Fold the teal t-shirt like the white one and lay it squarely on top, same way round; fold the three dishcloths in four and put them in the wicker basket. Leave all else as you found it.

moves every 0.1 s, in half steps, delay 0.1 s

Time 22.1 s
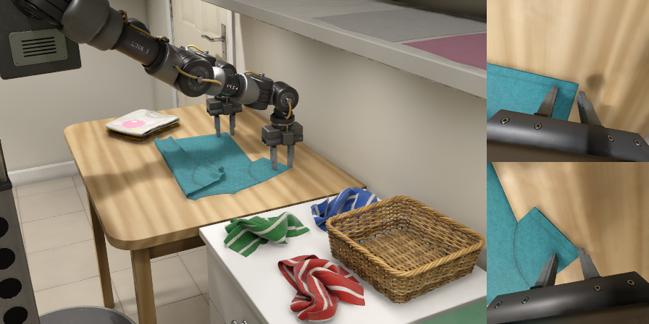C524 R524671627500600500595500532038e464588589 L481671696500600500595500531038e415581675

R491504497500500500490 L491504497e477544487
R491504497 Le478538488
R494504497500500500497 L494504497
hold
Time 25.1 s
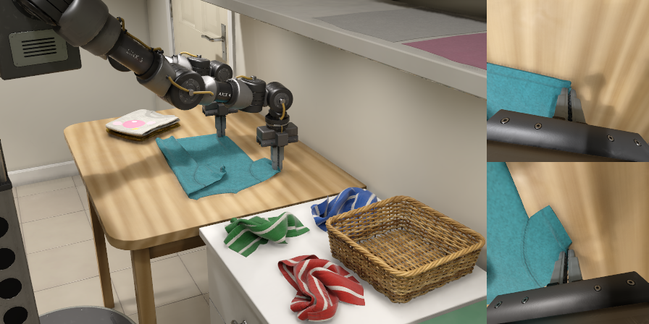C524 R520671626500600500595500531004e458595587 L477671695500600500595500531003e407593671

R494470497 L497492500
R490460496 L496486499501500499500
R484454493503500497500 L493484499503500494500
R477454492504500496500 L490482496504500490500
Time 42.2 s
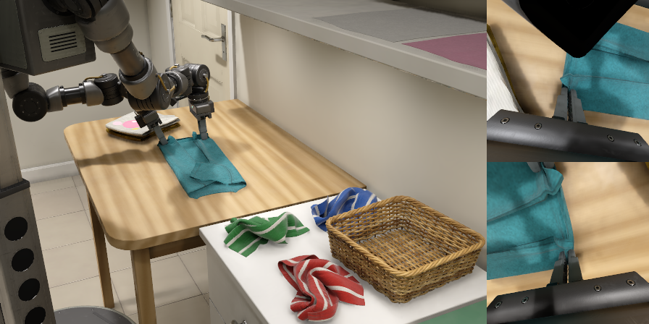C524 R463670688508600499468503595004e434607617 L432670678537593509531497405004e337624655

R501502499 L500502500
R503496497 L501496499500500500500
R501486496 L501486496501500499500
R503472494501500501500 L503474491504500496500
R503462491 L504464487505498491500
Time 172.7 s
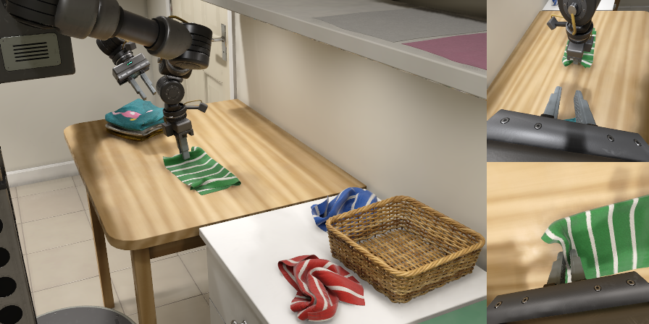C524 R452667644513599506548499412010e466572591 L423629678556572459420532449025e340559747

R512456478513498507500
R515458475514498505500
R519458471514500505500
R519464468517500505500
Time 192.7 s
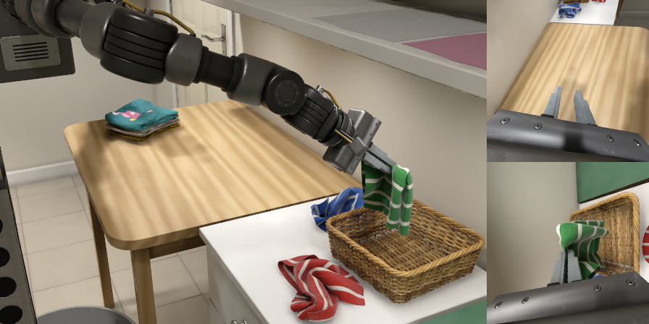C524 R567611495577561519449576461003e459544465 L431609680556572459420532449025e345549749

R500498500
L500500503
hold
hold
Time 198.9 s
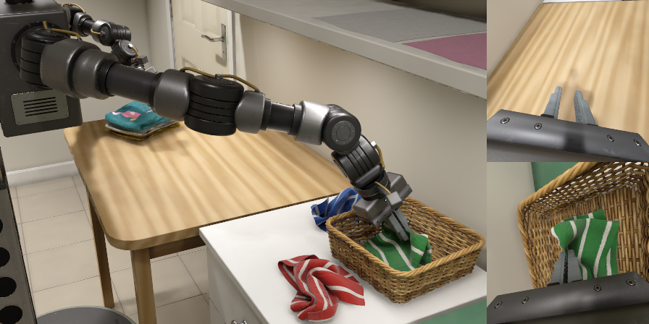C524 R581655504554584503427549452003e484580500 L431641680556572459420532449025e345580749

R514516508500500497500
R519520509500500494500
R523522510501502493500
R523524510501502493500e510528553
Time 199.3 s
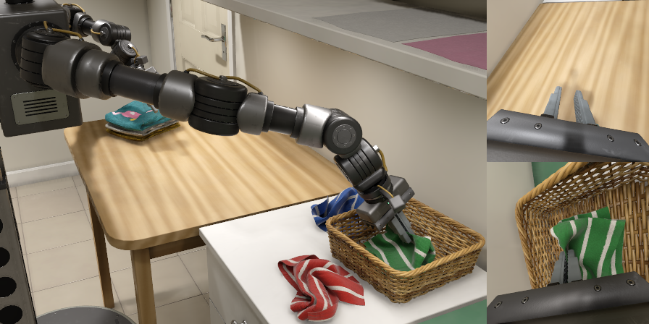C524 R584658505555583503428550452003e486582506 L431641680556572459420532449025e345580749

R519528509e511532568
R519524509500500494500e508536570
R517514508500500494500
R513510507500500494500
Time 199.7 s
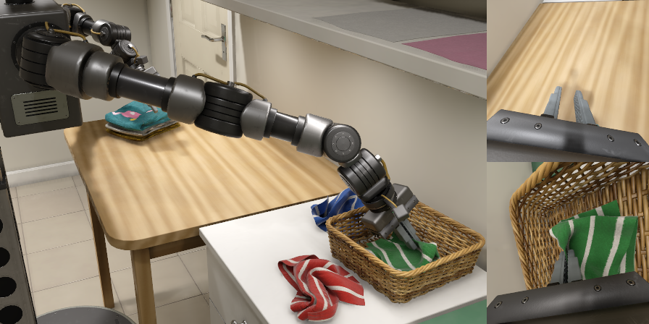C524 R588663507558581504429553453003e488588518 L431641680556572459420532449025e345580749

R506508503
hold
hold
hold
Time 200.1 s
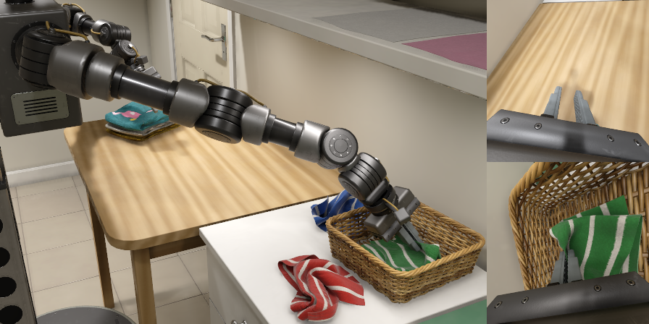C524 R590665508560580504431555453003e487592522 L431641680556572459420532449025e345580749

R499496499500500500537e501490487
R499494499e502484480
R500490500500500500500e501480476
R499492501e503482479
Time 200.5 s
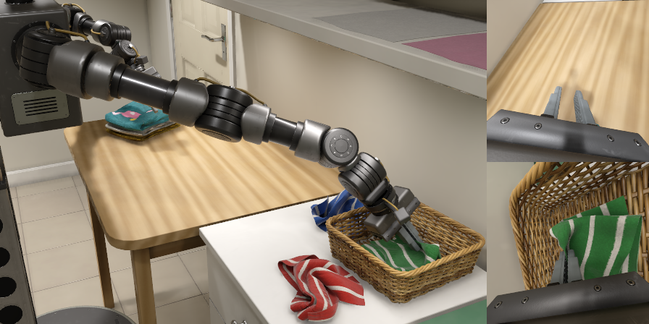C524 R589664508561579504431555453005e487590519 L431641680556572459420532449025e345580749

R500492500e501486484
R500494500
hold
hold
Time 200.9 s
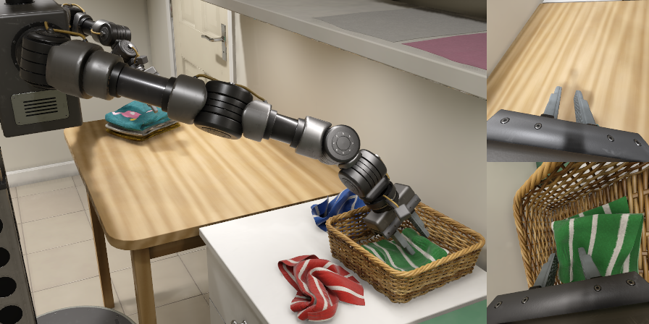C524 R590663508560580504431555453040e488588516 L431641680556572459420532449025e345580749

hold
R496492499500500503500
R493480496
R488466495502500504500
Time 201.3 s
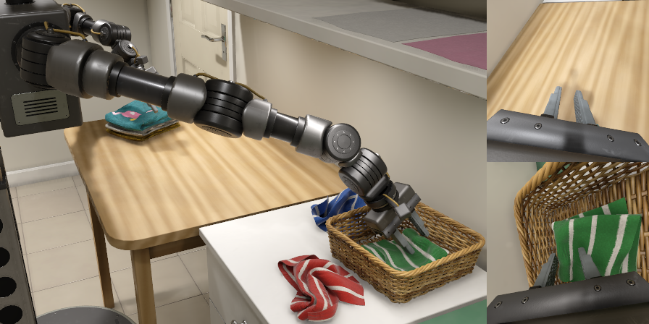C524 R589662508560580504430554453040e488587515 L431641680556572459420532449025e345580749

R484456493502498504500
R483450492502498504500
R480448492
R477448495503500500500
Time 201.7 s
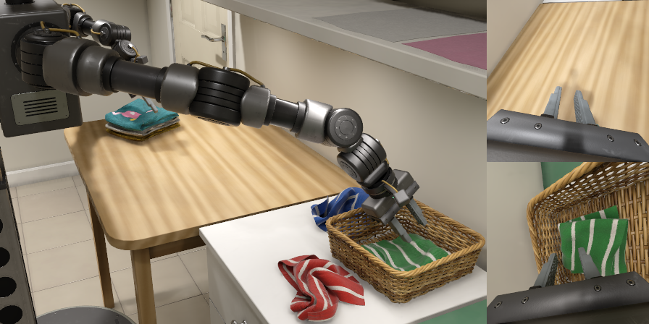C524 R586653506558582505429553453040e486578506 L431641680556572459420532449025e345580749

R476446497
R476448497503498497500
R476454499503498497500
R480464501503500497500
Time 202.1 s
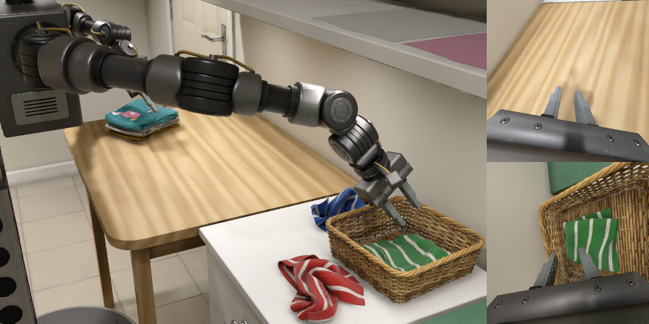C524 R582642506559581506431555453040e482569494 L431641680556572459420532449025e345580749

R486472503503500497500
R493484502
hold
hold
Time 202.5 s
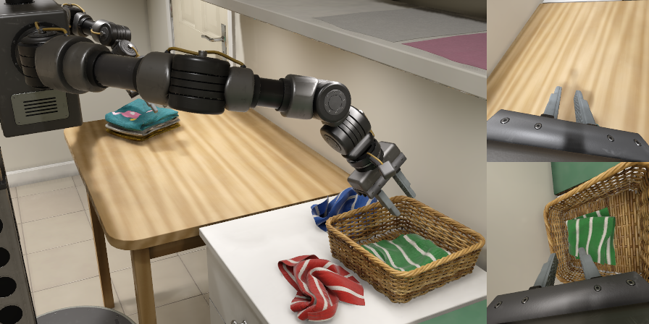C524 R579638506560579507431556454040e479566487 L431641680556572459420532449025e345580749

hold
hold
R492500503496494499484
R483500509491488497500
R474500514487480496500
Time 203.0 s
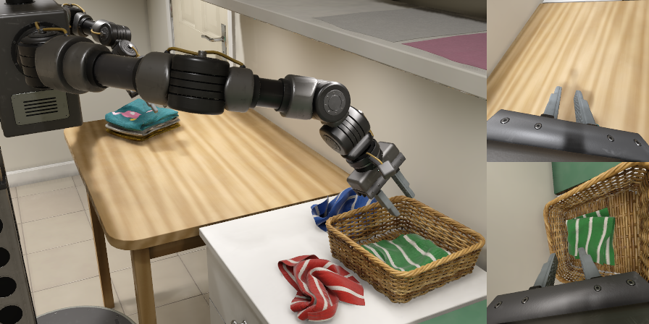C524 R578638506560579507433556451040e478566487 L431641680556572459420532449025e345580749

R468500520486476495500
R464500521481472494500
R463500525480468492500
R461500524480466492500
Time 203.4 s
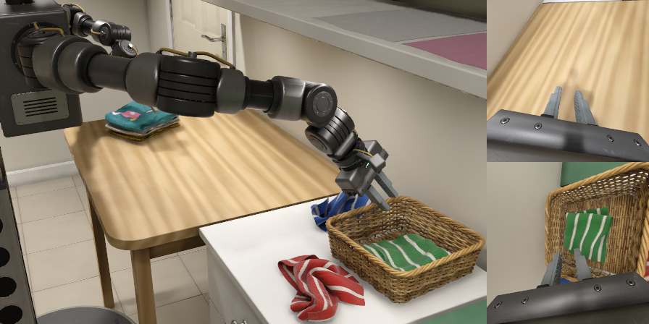C524 R572638510562578509445551434024e475565481 L431641680556572459420532449025e345580749

R463500525480468492500
R464498527479468494500
R466500528479468494500
R468500528479468494500
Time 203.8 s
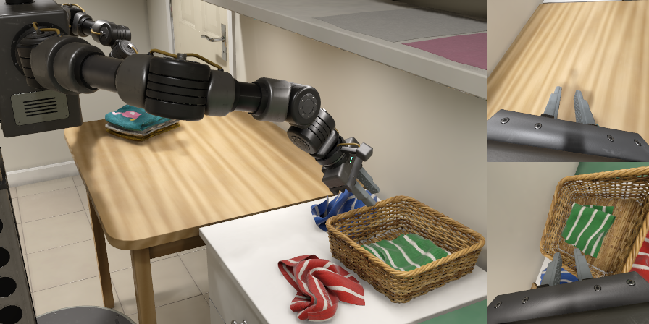C524 R564638515564576512464543417024e471564476 L431641680556572459420532449025e345580749

R470500527480468492500e487492488
R471500528480468492500
R474500531480468492500
R479500532477468495500
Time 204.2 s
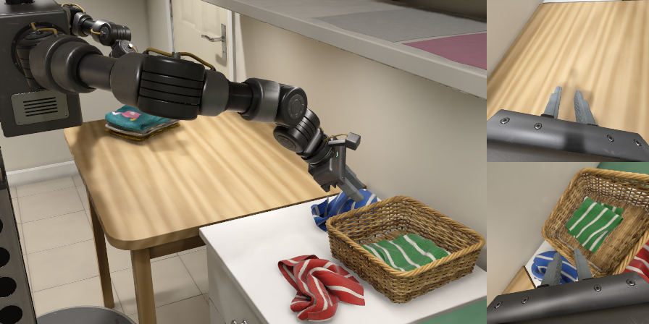C524 R558638521565575515486531406024e468563473 L431641680556572459420532449025e345580749

R481500532476468497500
R480502533476468499500
R480504533476470499500
R480504533474470498500
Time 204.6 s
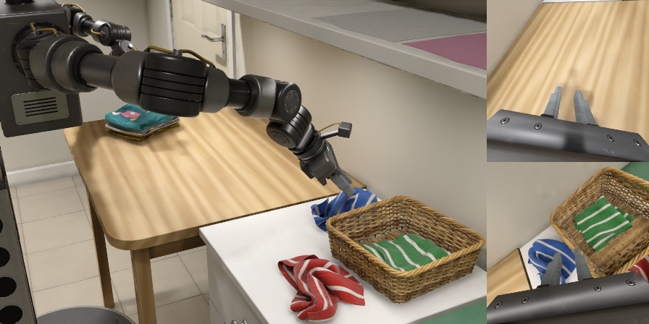C524 R554638527563576517508515401024e469562474 L431641680556572459420532449025e345580749

R481504532476470497500
R481506532477470498500
R481508532476470499500
R480510530474470498500
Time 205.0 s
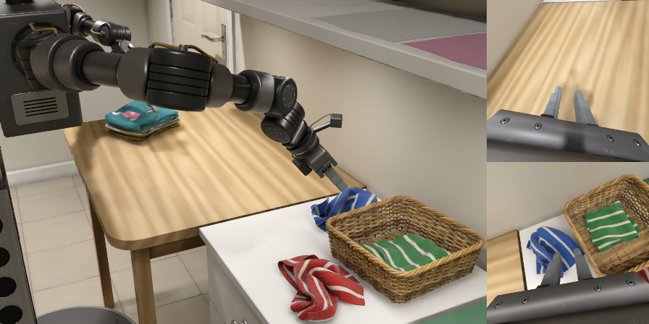C524 R551639534561578516529498404024e471561477 L431641680556572459420532449025e345580749

R481510532474470498500e518488525
R480510530476470499500e518488525
R483508528476472499500e518490525
R489506517484482499500e512494517
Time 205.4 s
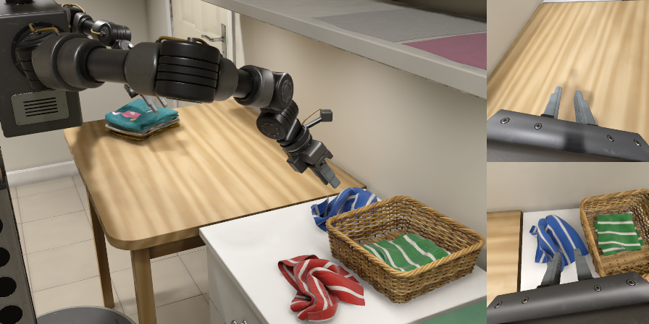C524 R547641540558580515548482414024e475559482 L431641680556572459420532449025e345580749

hold
R500500500
hold
hold
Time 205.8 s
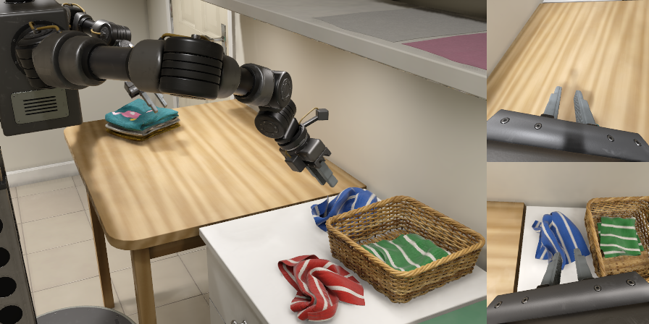C524 R546642542558580514552477418024e476558484 L431641680556572459420532449025e345580749

R493504510492488500500
R488508522482476499500
R483512528474470498500
R483514528474468498500e515508522
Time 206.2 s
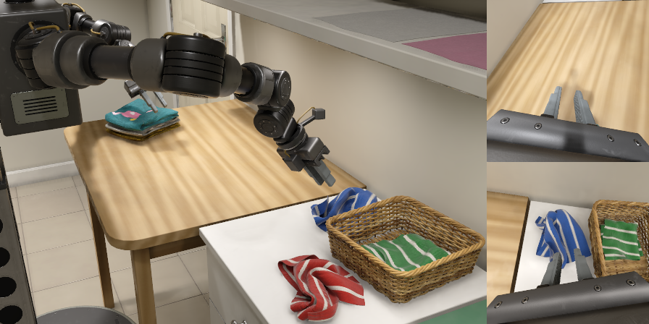C524 R544643544556581514560471426024e477558485 L431641680556572459420532449025e345580749

R485516527477468501500
R490518526479468505500
R492520526479468505500
R494524527479468505500
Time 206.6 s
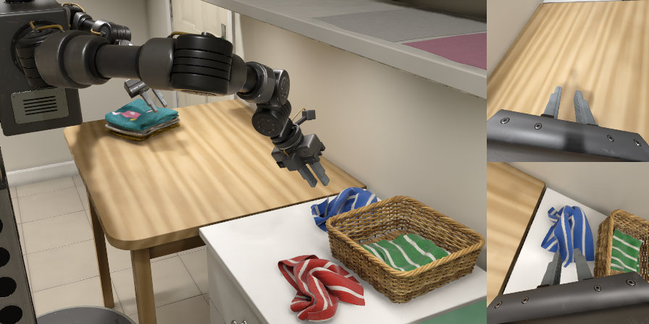C524 R542646549553584513575461446024e480559490 L431641680556572459420533449025e345580749

R497526527482468505500
R499524524482470505500
R498522517486476503500
R499516513489484503500
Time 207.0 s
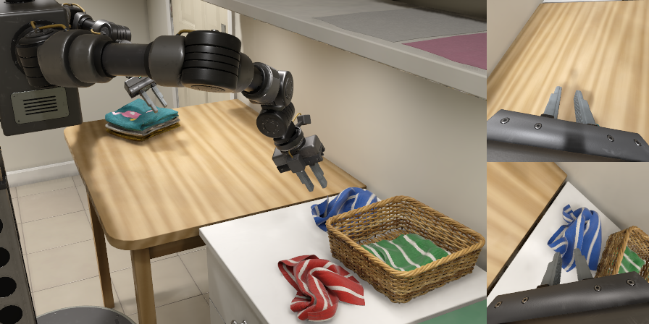C524 R541651555547587512585458469024e484559497 L431641680556572459420532449025e345580749

R499508507494492503500
hold
R500500500
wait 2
R504502501
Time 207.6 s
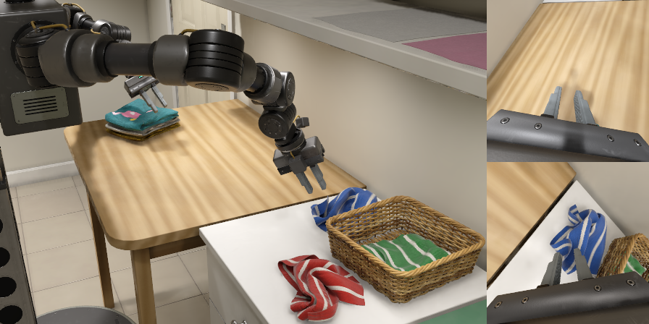C524 R541653556545588511587459475024e485559501 L431641680556572459420532449025e345580749

R509506505499500504500
R512510508499500507500
R515514511497498509500
R516518509496500510500
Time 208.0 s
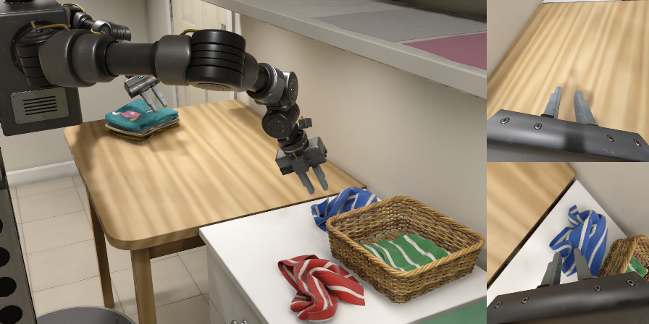C524 R543654557543590511588460475024e486560503 L431641680556572459420532449025e345580749

R516520509498500511500
R514522508e511522526
R513524507499500504500e508530518
R511526502e505528513
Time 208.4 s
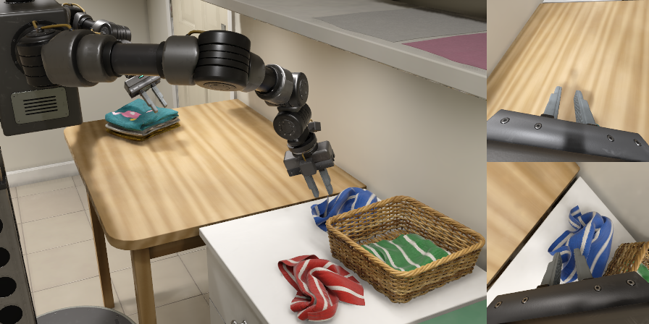C524 R546658559537592510591466476024e488562509 L431641680556572459420532449025e345580749

R511524502e503518511
R507522501
R504514501
R503508500
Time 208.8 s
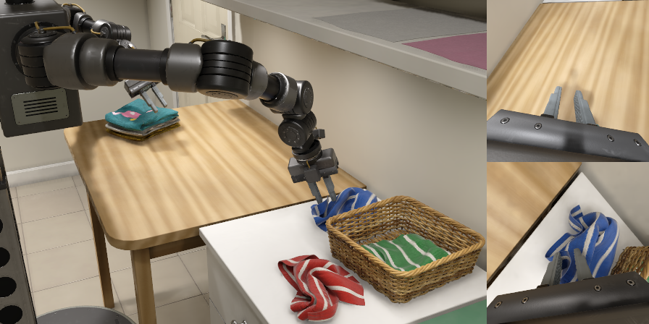C524 R548663559536593509591467476024e489567512 L431641680556572459420532449025e345580749

hold
hold
hold
R501498499500500500489
R504498498
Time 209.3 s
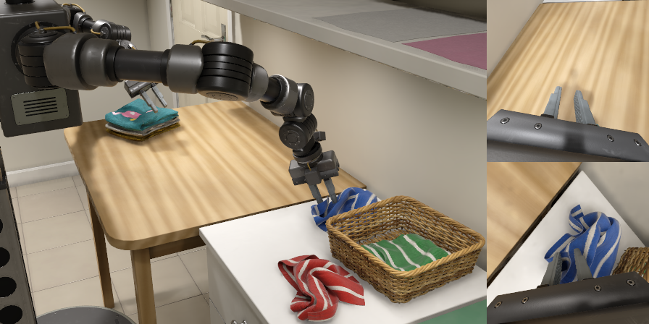C524 R548664559536593509591467476024e489567512 L431641680556572459420532449025e345580749

hold
hold
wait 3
R500500500500500500487
hold
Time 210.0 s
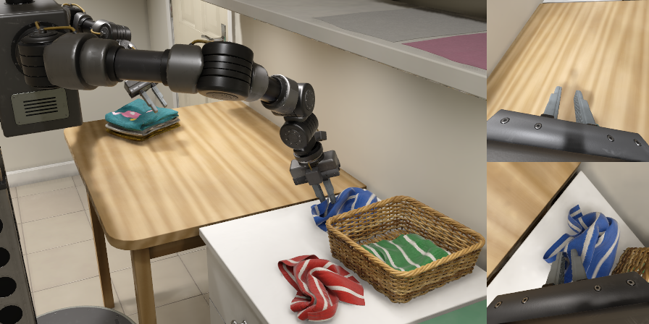C524 R549664559536593509591467476013e489567512 L431641680556572459420532449025e345580749

hold
hold
hold
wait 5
R492486500504502496500
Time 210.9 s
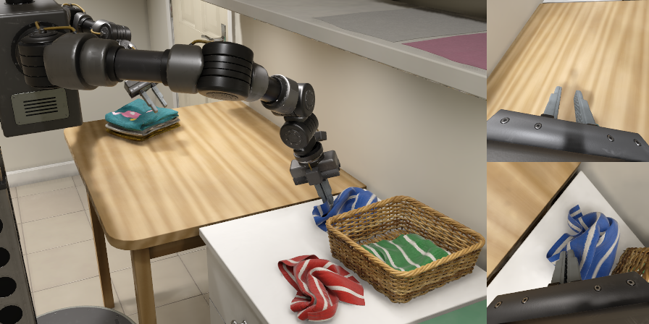C524 R549664559536593509591467476002e489567512 L431641680556572459420532449025e345580749

R483472501507504493500
R472456501511506488500
R463448504515508487500
R455444507518512484500
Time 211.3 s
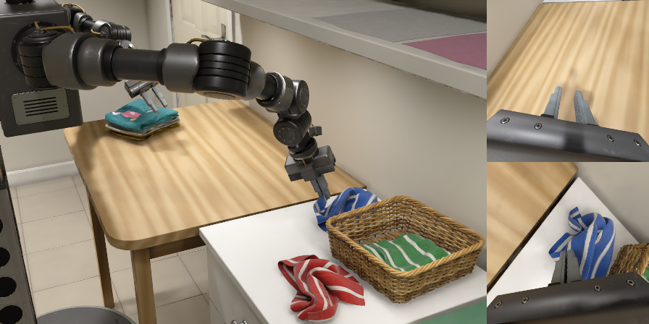C524 R546659559541591512589463472002e487565506 L431641680556572459420532449025e345580749

R449448510519514485500
R441450516522518491500
R434456518525520496500
R427458522528522499500
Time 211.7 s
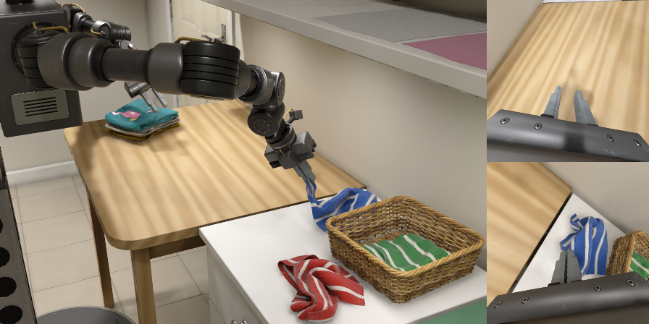C524 R536648561551584519582460459002e483562495 L431641680556572459420532449025e345580749

R426462527527522500500
R425466531527522500500e494490492
R428470537527524500500e503488508
R436472539527524500500e511488521
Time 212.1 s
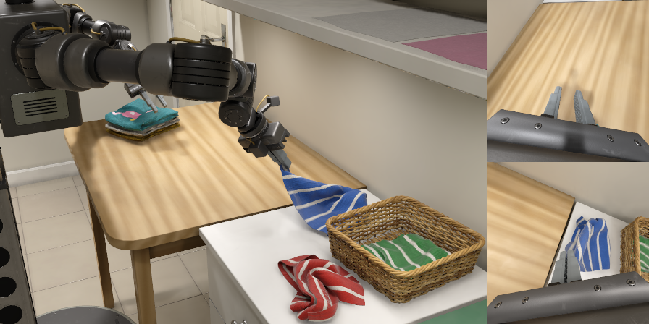C524 R521640566555579527574469440002e480561490 L431641680556572459420532449025e345580749

R446472546528522502500e515486531
R456478547529520507500
R464478548530518512500
R468480549530516514500
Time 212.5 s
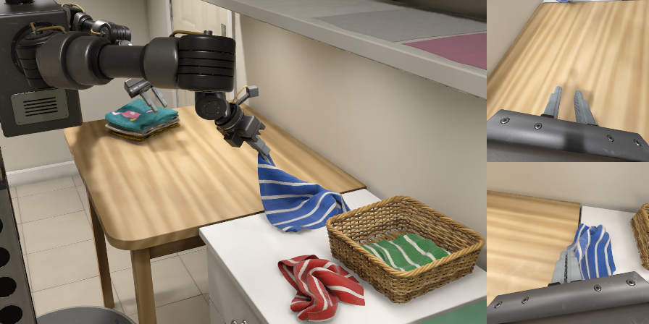C524 R510635575558574533564483425002e482559494 L431641680556572459420532449025e345580749

R471480546529514516500
R480488530519508512500
R491494513509504505500
hold
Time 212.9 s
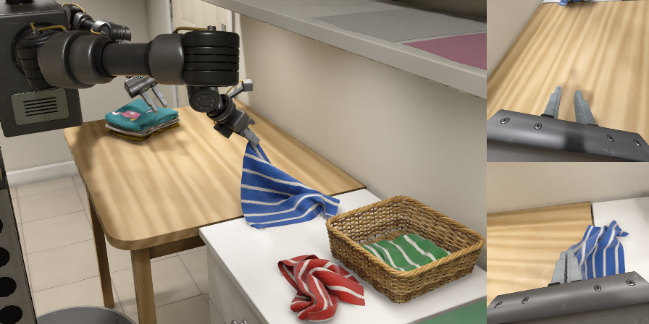C524 R504631583555573541557503418002e484558498 L431641680556572459420532449025e345580749

hold
R501500499
hold
R492496512507504504500
R480488530520510511500
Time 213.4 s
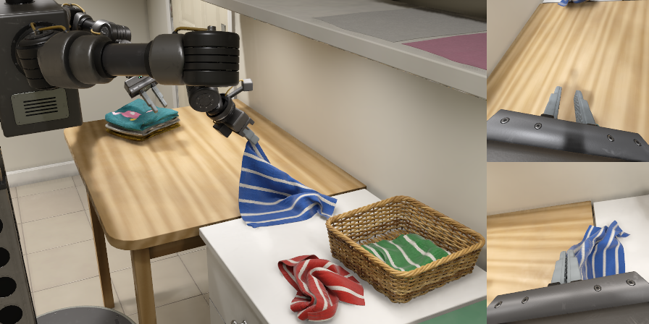C524 R504631584554573541557504418002e484558498 L431641680556572459420532449025e345580749

R472484545527514515500
R469482551530514517500
R469484551530514517500
R471486546530516517500e508504521
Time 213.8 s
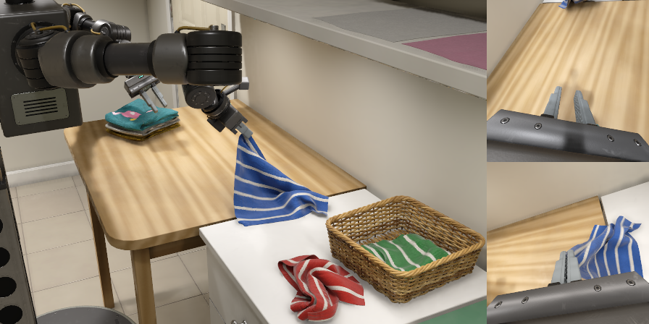C524 R499628591552571548549522416002e485558501 L431641680556572459420532449025e345580749

R472488545530516517500e508506521
R473488543533516517500e506514511
R473490541530512520500e501522501
R474492536528510523500
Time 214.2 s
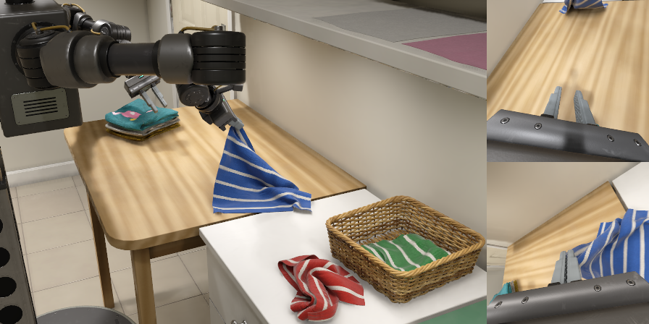C524 R494626600549565557535545418002e487559505 L431641680556572459420532449025e345580749

R474492533525508526500
R471494531524506527500
R470494529525504529500
R468494528524504530500
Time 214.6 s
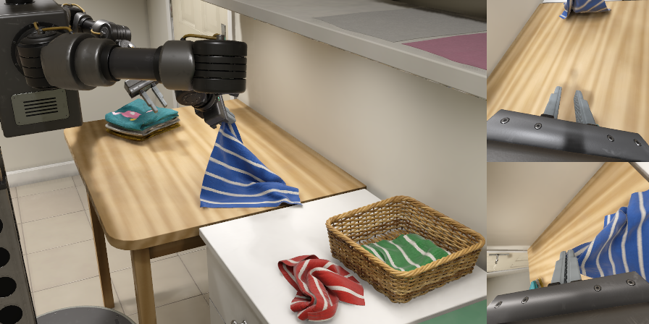C524 R488625607542562566521564426002e487563505 L431641680556572459420532449025e345580749

R470494527524504530500
R467494524524504530500
R467496521524504530500
R465496520524504530500
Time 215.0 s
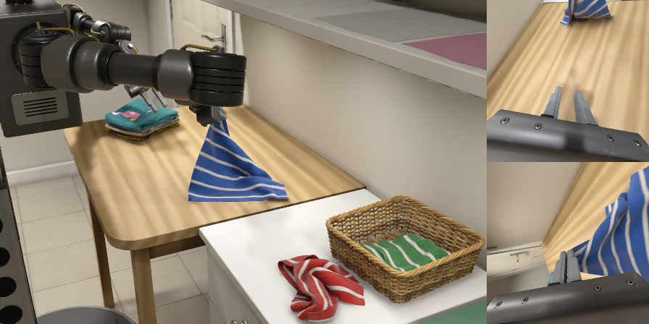C524 R482624613532559575504578437002e486569502 L431641680556572459420532449025e345580749

R465496517524506530500
R464496515524506530500e491532486
R465498514522504529500
R468498511521504528500
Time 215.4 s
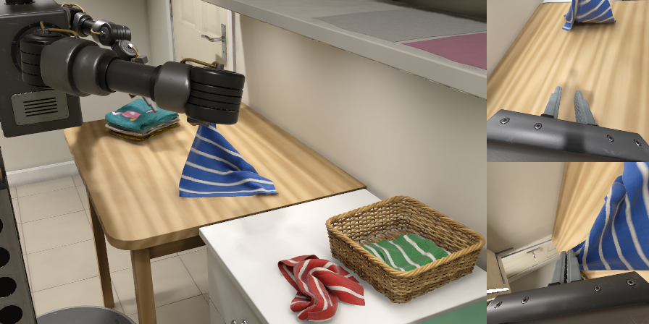C524 R475623616523552582484586451002e484575500 L431641680556572459420532449025e345580749

R473498508519504523500
R479500505515502519500
R489500503509502511500
R496498502504500504500
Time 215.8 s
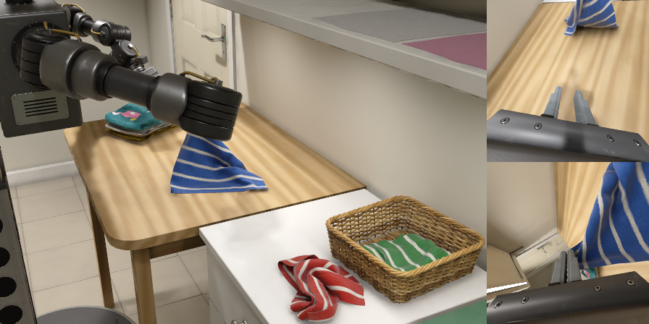C524 R470623618517544588469587462002e482582497 L431641680556572459420532449025e345580749

hold
R500500500
hold
hold
hold
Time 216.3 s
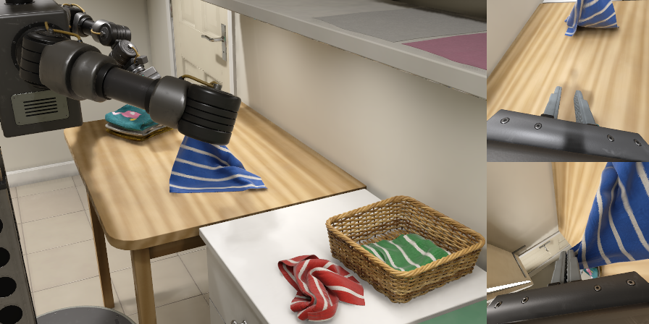C524 R469623618516543589467587464002e482583497 L431641680556572459420532449025e345580749

R500496500 L500496500
R500484500e501484501 L500486500e500480500
R500470500e500468500 L500470500e500464500
R499456499e500454500 L500454500e500452500
R499446499e501446501 L499444499e499450501
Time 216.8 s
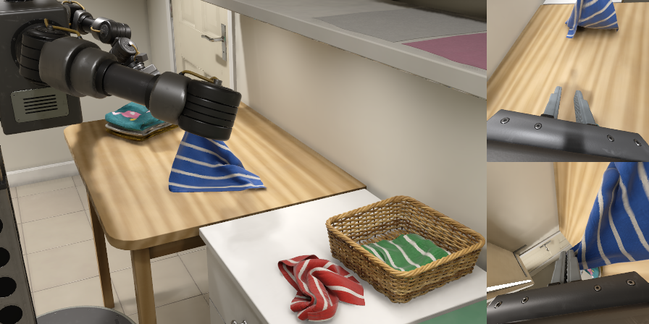C524 R469620619516543589467587464002e482580497 L431638680556572459420532449025e345577749

R499444499e501448501 L499446499e499450501
R500450500e501452501 L500452500e499454501
R500456500e501458501 L500456500e500456500
R500462500e500464500 L500462500e500462500
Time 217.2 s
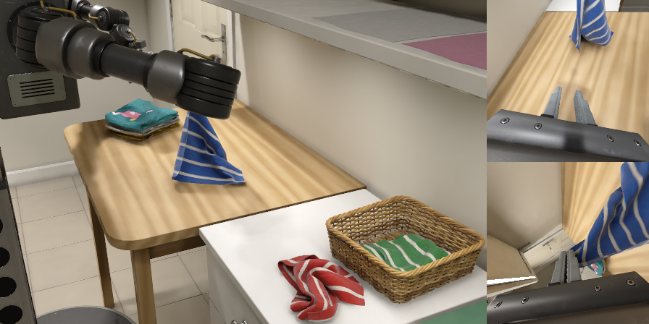C524 R469609618516543589467587464002e482570497 L431627680556572459420533449025e345567749

R500466500e500466500 L500466500e499466499
R500462500e500462500 L500462500e499462499
R500456500e500458500 L500456500e500456500
R500458500e500460500 L500458500e500458500
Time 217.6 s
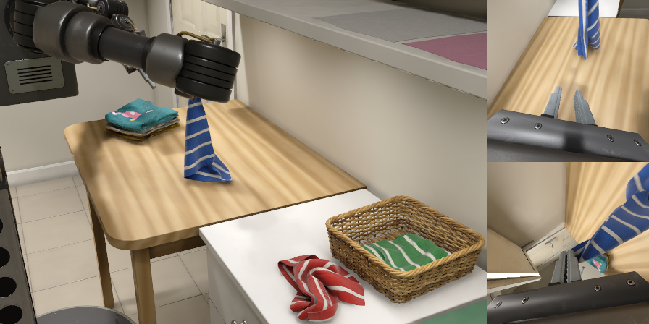C524 R469601618516543589467587464002e482562497 L431620680556572459420532449025e345559749

R500460500e500460500 L500460500e500460500
R500462500e499462501 L500462500e499462499
R500470500e497470500 L500472500e499464499
L499486499
